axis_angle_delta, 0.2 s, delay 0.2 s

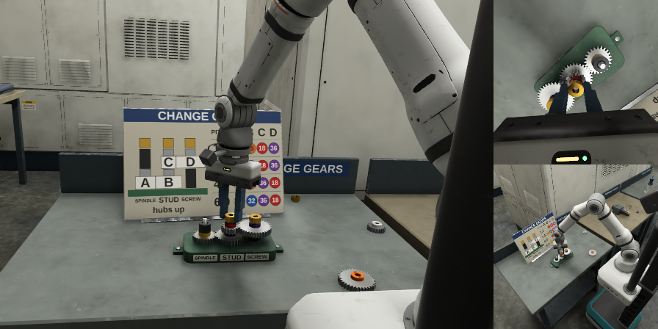R 510 247 951, -1 0 -100, 60 80 -1, 26. Base. Camera -316 355 1306, 95 -16 -28, -15 -99 6

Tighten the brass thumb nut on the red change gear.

position: -0.1 0.0 0.0; rotation: 0.00 0.00 -1.00 53.9; gripper: 1.7
base: 0.0 0.0 0.0
